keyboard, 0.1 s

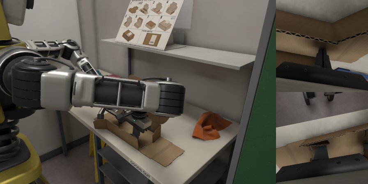R -10 520 717, -11 99 8, -69 -13 71, 0. L -90 532 885, 32 90 30, -69 0 72, 2. Base. Camera 550, 0 39 92, 100 0 0

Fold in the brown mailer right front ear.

R> d8 r10 s3 L> x2
